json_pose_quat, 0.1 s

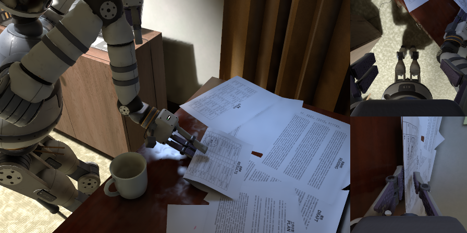R 460 -267 33, 73 -47 -49, 41 -28 87, 20. L 343 -11 283, 0 0 -100, 0 -100 0, 120. Camera 296 -875 668, 13 77 -63, 98 -20 -4
{"right": {"position": [0.460, -0.267, 0.033], "rotation": [0.441, 0.761, 0.409, 0.242], "gripper": 0.020}, "left": {"position": [0.343, -0.011, 0.283], "rotation": [0.000, 1.000, 0.000, 0.000], "gripper": 0.120}}

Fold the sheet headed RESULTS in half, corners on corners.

{"right": {"position": [0.458, -0.266, 0.033], "rotation": [0.438, 0.763, 0.411, 0.238]}}
